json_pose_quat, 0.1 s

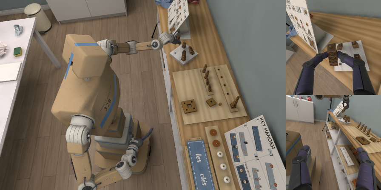R 269 -94 124, 11 94 -33, 98 -5 19, 126, tips 0 -74 146, 0 74 147. L 455 648 188, 35 67 -66, 72 -64 -27, 16, tips 0 15 145, 0 -18 146. Base. Camera 469 -559 1381, -15 49 -86, 99 14 -9
{"right": {"position": [0.269, -0.094, 0.124], "rotation": [0.338, -0.552, -0.600, -0.470], "gripper": 0.126, "thumb": [0.000, -0.074, 0.146], "index": [0.000, 0.074, 0.147]}, "left": {"position": [0.455, 0.648, 0.188], "rotation": [0.274, -0.852, -0.323, -0.309], "gripper": 0.016, "thumb": [0.000, 0.015, 0.145], "index": [0.000, -0.018, 0.146]}, "base": [0.000, 0.000, 0.000]}

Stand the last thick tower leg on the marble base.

{"left": {"position": [0.456, 0.647, 0.176], "rotation": [0.277, -0.852, -0.321, -0.306], "gripper": 0.002, "thumb": [0.000, -0.009, 0.132], "index": [0.000, 0.019, 0.124]}}
